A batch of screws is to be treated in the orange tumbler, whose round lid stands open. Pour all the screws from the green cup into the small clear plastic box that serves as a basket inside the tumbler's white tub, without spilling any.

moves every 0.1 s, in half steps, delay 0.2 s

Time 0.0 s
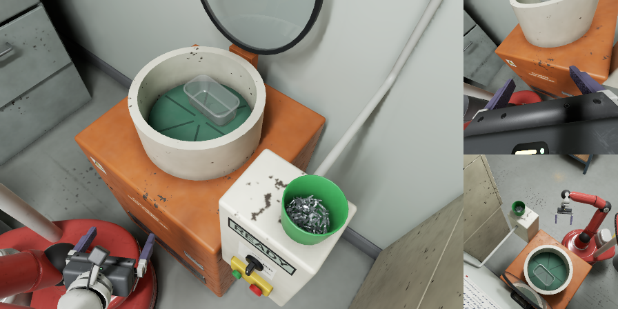C558 R445663305508552585599504489110e358653272

hold
R500496500
R500484500e500484500
R501468502e500466500
R501454502e500454500
R500444500e503454501
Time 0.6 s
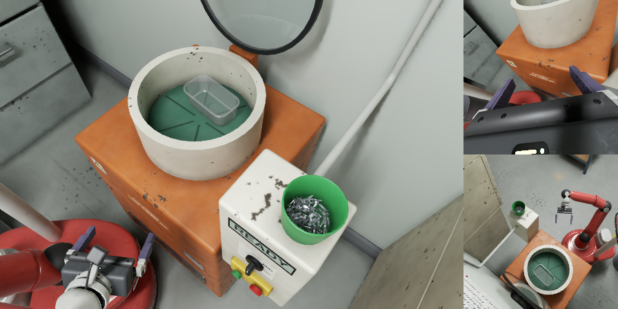C558 R445660305508552585599504489110e358650272

R500446500e503454503
R500454500e501456502
R500458500e500458500
R500460500e499458498
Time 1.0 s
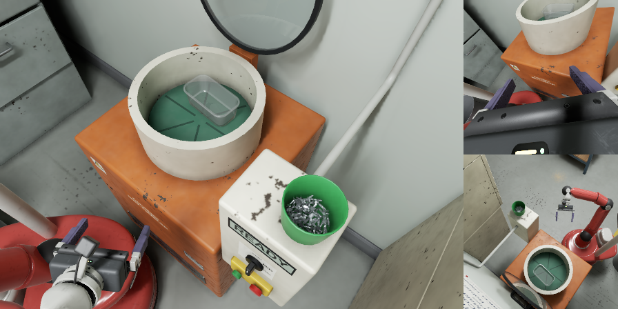C558 R445650305508552585599504489110e358643272

R501458502e500458500
R501458502e500458500
R500462500e497458499
R500476500e497464497
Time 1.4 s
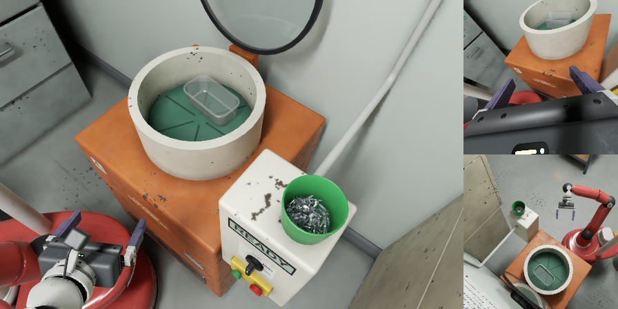C558 R445641305507552585599504489110e358634272

hold
hold
hold
hold
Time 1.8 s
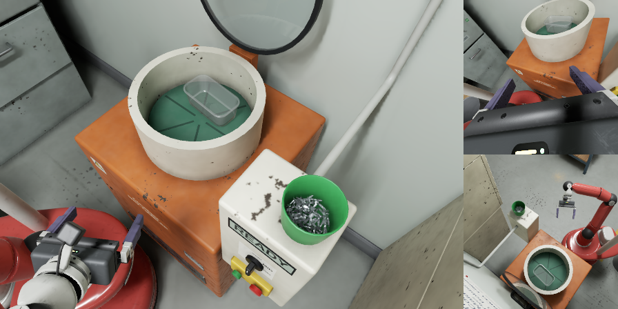C558 R445637305508552585599504489110e358627272

hold
R520486496500508500500
R544470490500520500500
R561458485499528498500
R565452483499534498500
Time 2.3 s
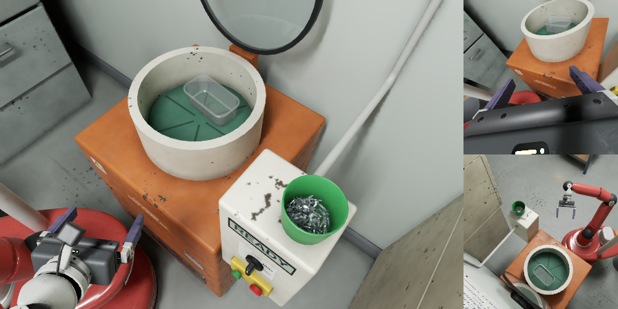C558 R448635304511552585599504485110e360626274

R566450481499538498500
R563452480501540497500
R561454480501540497500
R557456480499540498500e514490527
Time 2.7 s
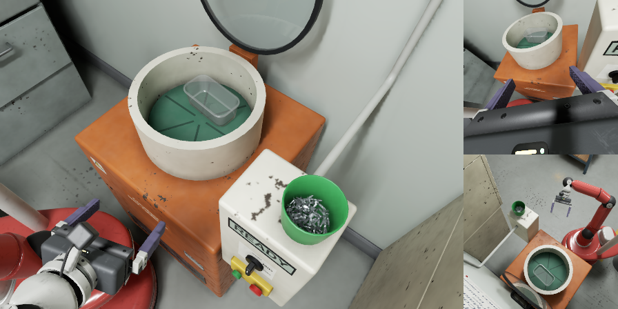C558 R461625301532552579592503461110e365622281

R557458480499540498500
R557458480501540497500
R557460480501538497500
R557460480499538498500
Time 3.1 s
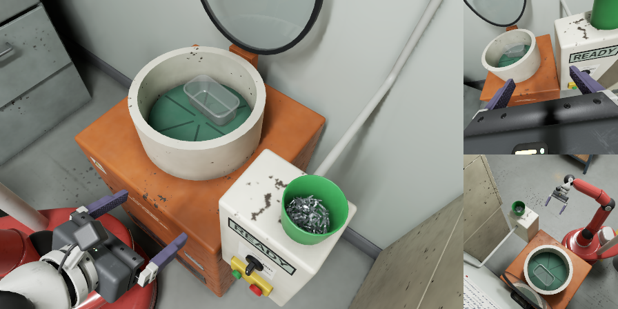C558 R472617297551552568579502439110e367620286

R559460481499540498500
R562460482499540498500
R566462483501538497500
R570466485499538498500
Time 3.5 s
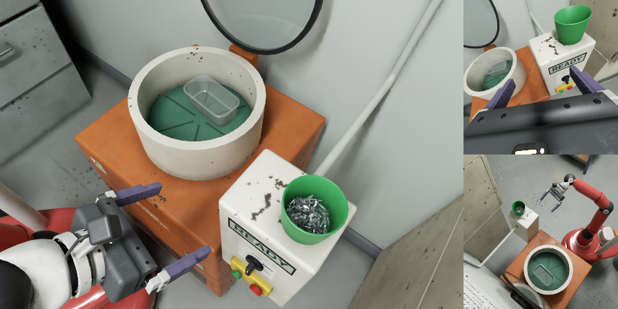C558 R486608292571551549556501417110e375618295

R568472491499534498500
R563478495499530498500
R553486497501524497500
R544492501501518497500
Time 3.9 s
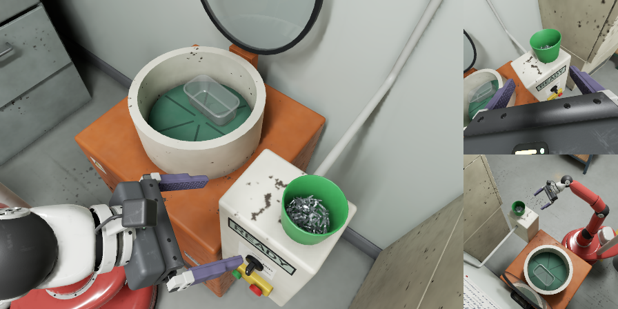C558 R498602290580551531536500407110e383617300

R524494501499510498500
hold
hold
hold
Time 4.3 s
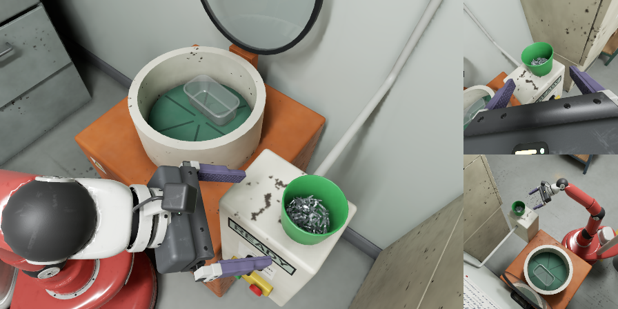C558 R508600290584551520523500403110e390617305

hold
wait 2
R497498497
hold
hold
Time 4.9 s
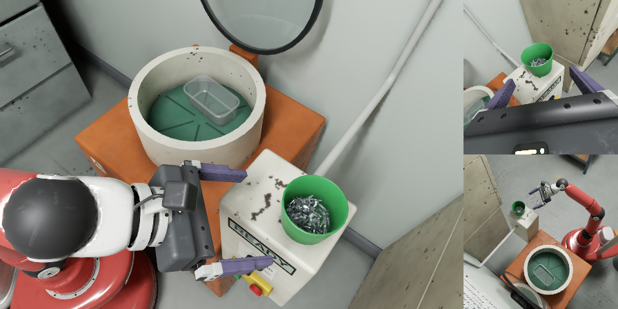C558 R508600290584550520523500403110e390617305

hold
R518512507
R539526516
R561540522
R568544521
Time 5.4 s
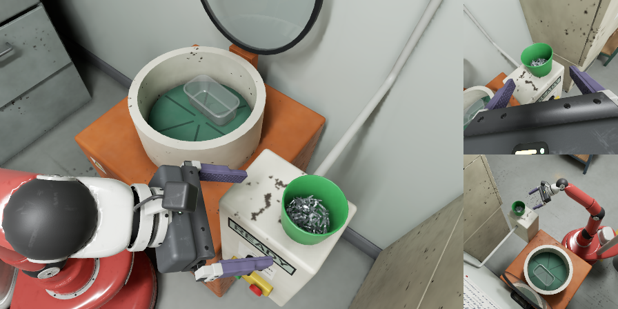C558 R510602291584550520523500403110e392618306

R570544520
R564538516
R552532515
R541524509501500497500
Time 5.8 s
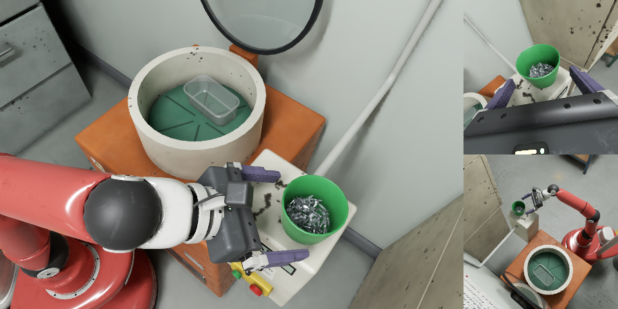C558 R523610295584551520523500403110e400619309

R531518506
R523514503
R512506502
hold
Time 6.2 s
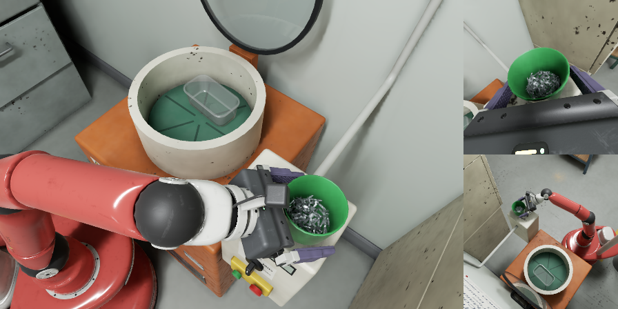C558 R533616298584550520523500403110e407621312

R497498499
hold
R497500499500500500460
R497498499500500500460
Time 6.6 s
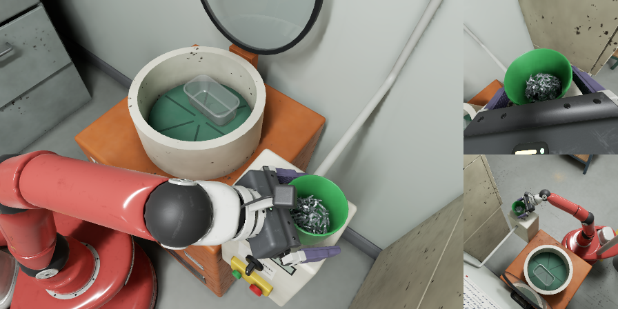C558 R534617298584550520523500403110e409621312

R497498499500500500460
R499498498500500500460
R499500498500500500490
R499500498500500500490
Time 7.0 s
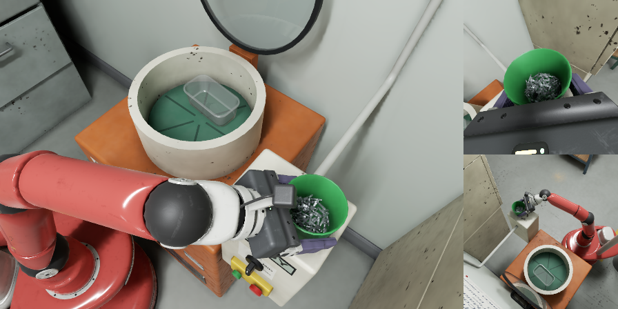C558 R534617298584550520523500403086e409621312

R497500499500500500490
hold
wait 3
R498482501
R497464508
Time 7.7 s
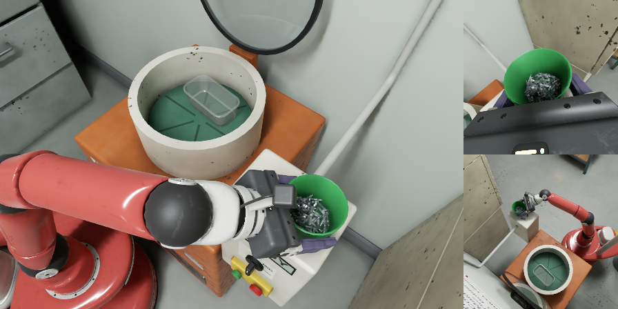C558 R534617298584550520523500403085e409621312

R488450527498498501500
R477448549496496500500
R469464574488490498500
R464486589485486500500
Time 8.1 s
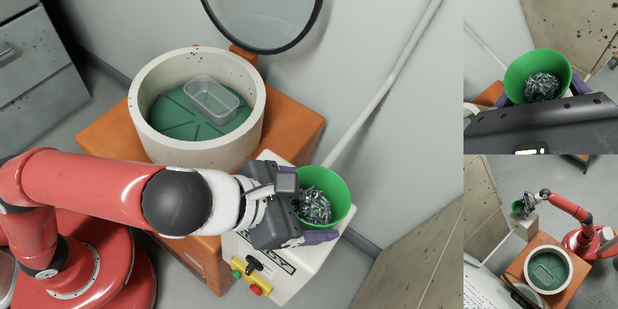C558 R534611301584550520524500403085e411622313

R463504596481484502500
R461512597480482500500
R461520597478480500500
R461526593477478501500
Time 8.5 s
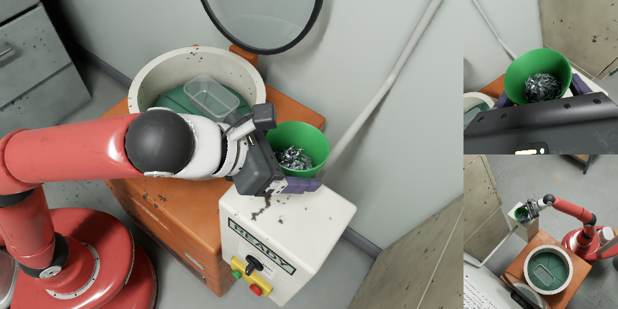C558 R527607318582553522532489406086e404620315

R463530592477478501500
R463532592477478501500
R461534593475478502500
R462540590475476502500
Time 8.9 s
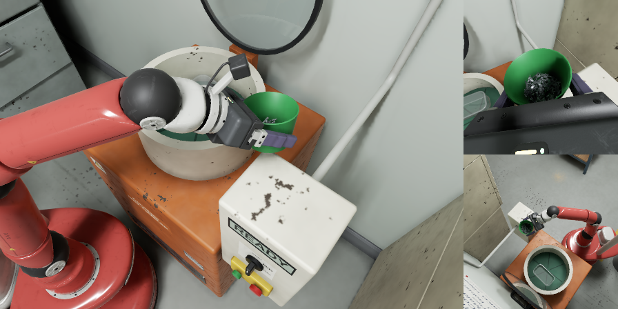C558 R519614341578557525547472416086e395618315

R463544587475476502500
R464546585477478501500
R464548585477480501500
R465550582478480500500
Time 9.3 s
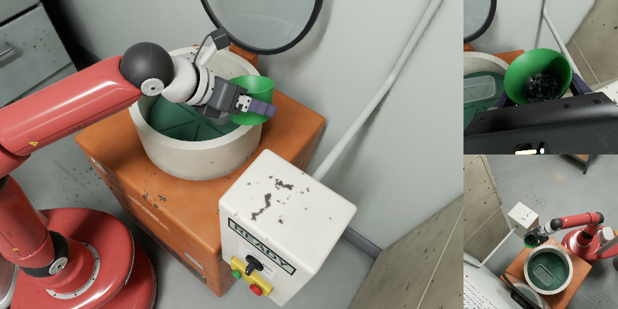C558 R512622358574562526559460430086e393618316

R468556577478480500500
R471560569480482500500
R475558559483486501500e495502524
R481554543487488501500e496502521
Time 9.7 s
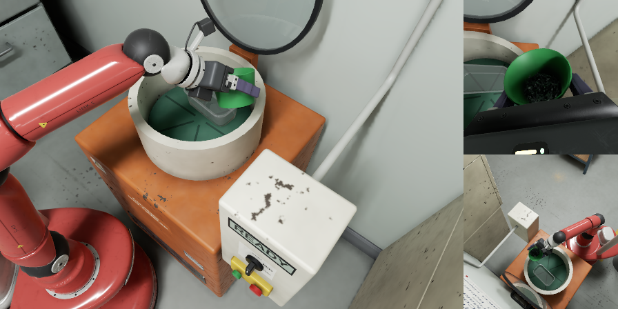C558 R505633376570567526568450447086e392618318

R486546528492490501500
R492538512494494501500
R494520502
hold
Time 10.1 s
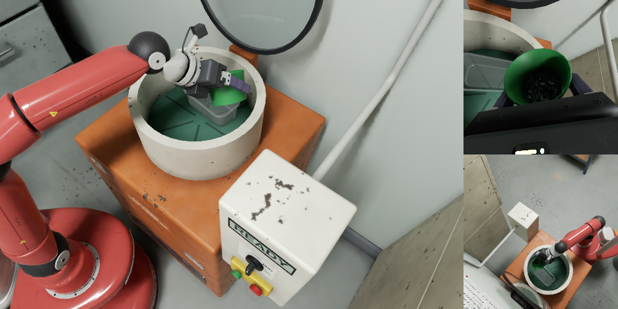C558 R501645386567570525573445458086e391619322

hold
hold
R499498498
hold
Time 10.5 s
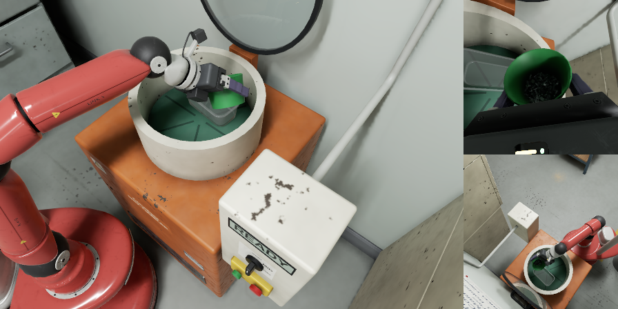C558 R501648387567570525573445460086e391618322

hold
R500498500494492501500
R501500502490484502500
R503506501484478504500
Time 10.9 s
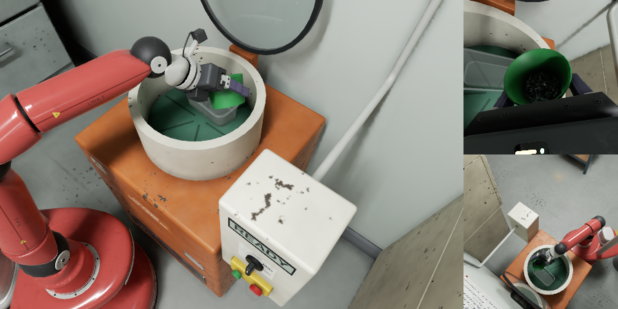C558 R501648387567570525573445460085e391619322

R504508500482474503500
R504512500478470505500
R503514503477470503500
R503514503477470503500
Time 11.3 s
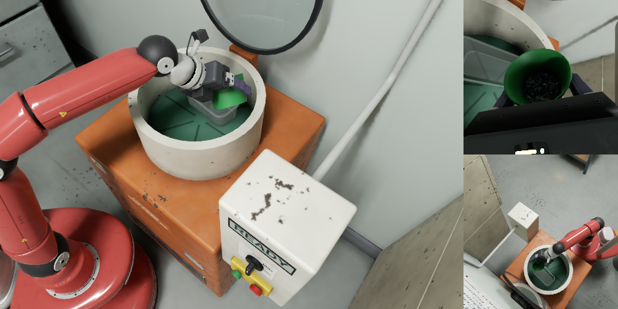C558 R502650387560575527580443481085e395620326

R503510503475472502500
R503508501475472502500
R502506504474472500500
R501500502473474498500
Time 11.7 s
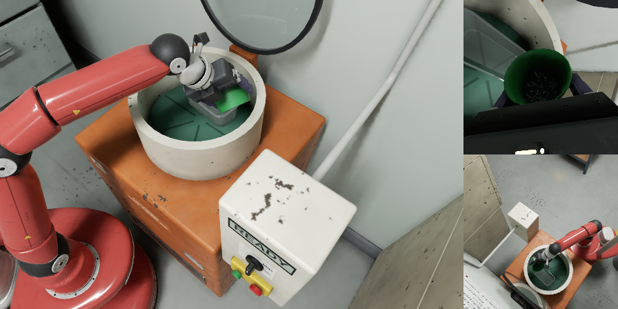C558 R503653388553581525582444509086e399621330

R501498502471476497500
R500498504470476495500
R500500504472478495500
R498502505470480491500
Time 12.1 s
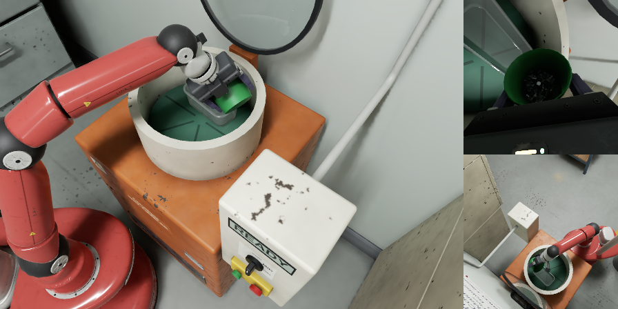C558 R504654389549585517578448535086e403624335

R497508503469482487500
R495510504471490484500
R494510502476496480500
R493504505480500478500
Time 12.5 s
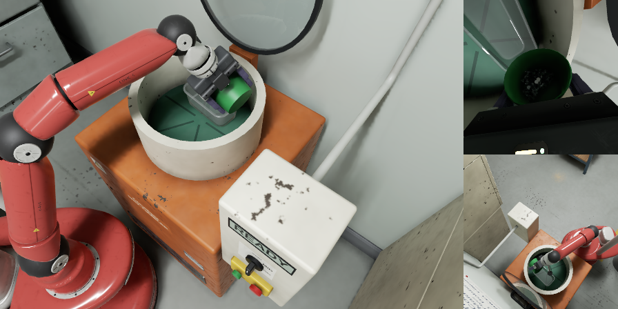C558 R504655391553585507569453555086e403625338

R493498503482500479500
R493496503484500483500
R494494501486500487500
R494494502487500486500
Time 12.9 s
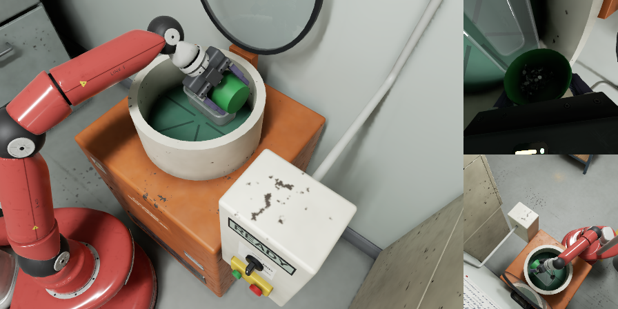C558 R503656392566575494560453564086e397624340

R494494502487500486500
R493492503487500486500
R493492503486500488500
R494492502486500488500
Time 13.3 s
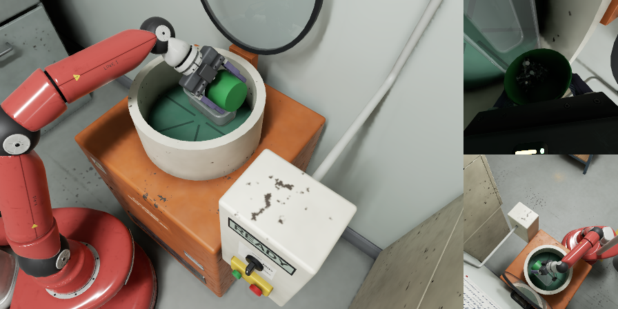C558 R502656393572568488556453568086e395624341

R494490502487500486500
R493486503487500486500
R493482503487500486500
R493480503487500486500
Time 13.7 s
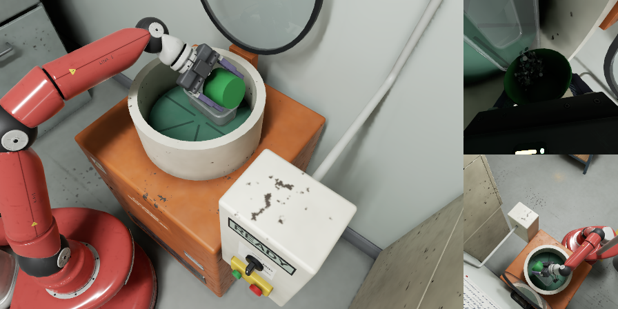C558 R501654394578560481552455573086e393624343

R493476503487500486500
R493474503488500488500
R493476503488500488500
R493480503488500488500
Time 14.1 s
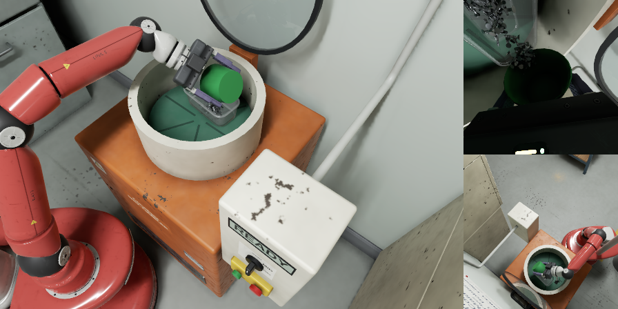C558 R500650395584548476547457577085e391625345

R494486502488500488500
R496492502e489506515
Re494506511
hold
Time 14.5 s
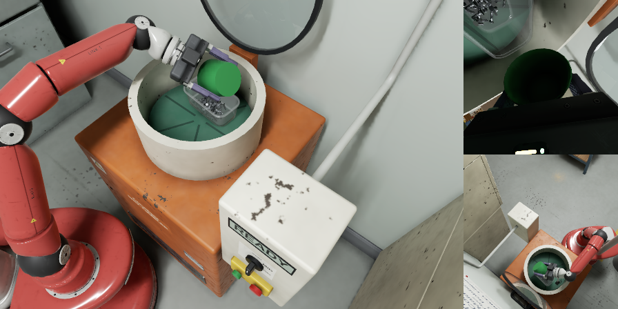C558 R498647396587540473544460581085e389625346

hold
hold
hold
R498476496508504499500
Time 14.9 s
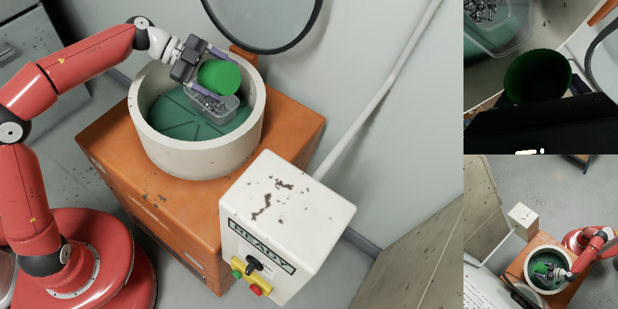C558 R498647396588539472543460581085e388626347

R499454494517508499500
R501438487526510500500
R505432481532512497500
R507432471534514498500
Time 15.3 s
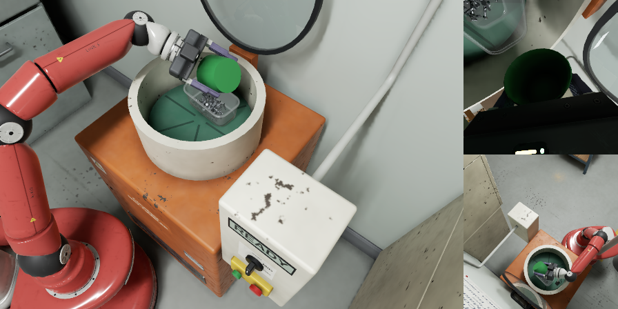C558 R499642395587540472545455577085e389626347

R509440466534516498500
R512448458536514498500
R513456455536514498500
R514462451537514500500
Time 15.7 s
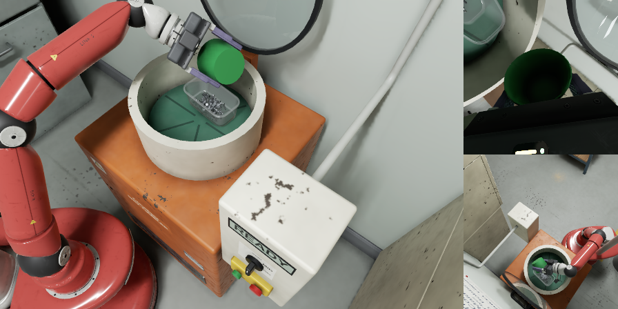C558 R501628389584547474553437557085e393625344

R515468452537514500500
R516470450536514498500
R516474450536516498500
R516478450535516500500
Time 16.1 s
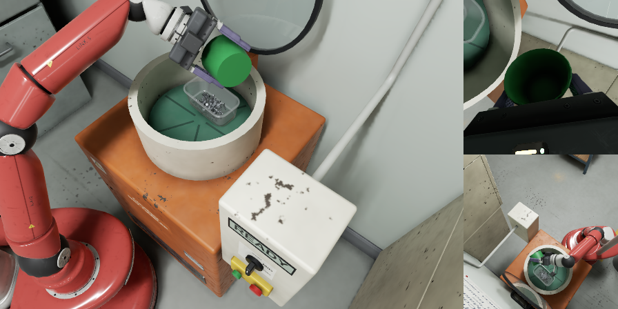C558 R504621381582552478557426536085e394624340

R516480450535514500500
R516480450536514498500
R516484450536514498500
R516486450537514500500
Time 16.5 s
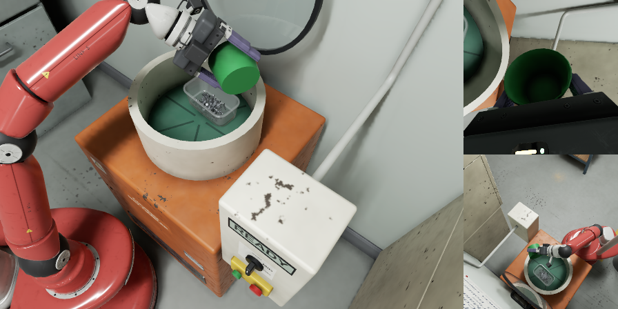C558 R508616369580557484559419506085e396622334

R516486450537514500500
R516486450534514498500
R516486450534514498500
R516488450536516498500
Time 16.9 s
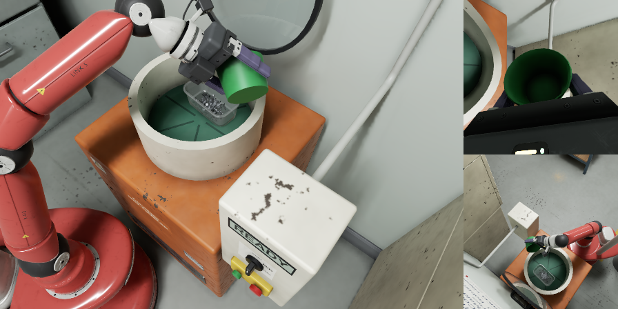C558 R511614361580560491558420481085e397621330

R516488450537516500500
R515490448537514500500
R517490447534514498500
R517490447534514498500
